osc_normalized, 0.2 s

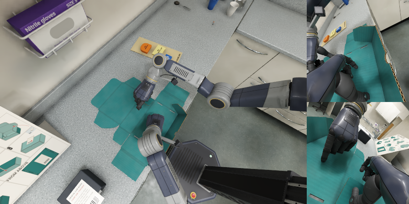R 572 -23 31, -1 24 -97, 0 97 24, 28, tips 16 18 106, 16 78 108, 6 43 74, -10 40 66, -21 39 59. L 448 31 17, 0 0 -100, -34 94 0, 49, tips 17 -3 125, 15 -89 125, 6 -44 73, -10 -41 64, -21 -39 58. Base. Camera 411 199 694, 18 -37 -91, -83 -55 6

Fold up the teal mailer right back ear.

[0.000, 0.050, -0.064, 0.000, 0.000, 0.000, 0.37, -0.003, -0.010, 0.002, 0.000, 0.000, 0.000, 0.000, 0.000, 0.000, 0.000, 0.000, 0.000, 0.000, 0.000, 0.000, -0.005, -0.001, 0.001, 0.000, 0.000, 0.000, -0.06, 0.000, 0.000, 0.000, 0.000, 0.000, 0.000, 0.000, 0.000, 0.000, 0.000, 0.000, 0.000, 0.000, 0.000, 0.000, 0.000, 0.000, 0.000]
